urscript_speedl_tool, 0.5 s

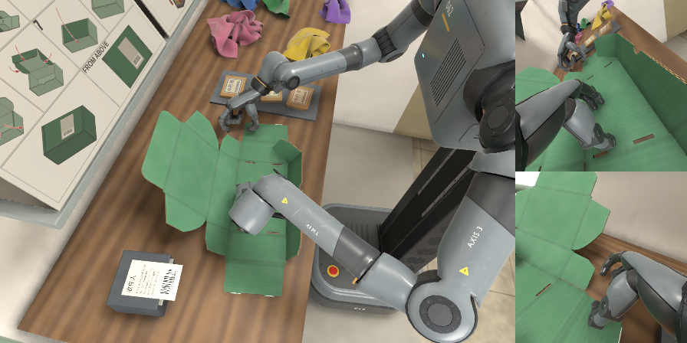R -44 784 687, -4 87 -48, -99 -8 -6, 33, tips 17 13 111, 27 80 112, 6 44 75, -13 41 67. L 5 789 413, -1 100 0, 8 0 -100, 63, tips 16 -7 123, 27 -86 125, 6 -85 124, -16 -87 121. Base. Camera 808, 2 83 56, 100 -2 0

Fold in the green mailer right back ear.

speedl(in_tool([0.070, -0.046, 0.039, -0.06, 0.04, 0.05]), a=5) # right
rq_move(168) # right
set_thumb([0.000, 0.000, 0.000]) # right
set_index([0.000, 0.000, 0.000]) # right
set_middle([0.000, 0.000, 0.000]) # right
set_ring([0.000, 0.000, 0.000]) # right
speedl(in_tool([0.000, 0.000, 0.000, 0.00, 0.00, 0.00]), a=5) # left
rq_move(89) # left
set_thumb([0.000, 0.000, 0.000]) # left
set_index([0.000, 0.000, 0.000]) # left
set_middle([0.000, -0.002, 0.000]) # left
set_ring([0.000, 0.000, 0.000]) # left
set_base([0.000, 0.000, 0.000])
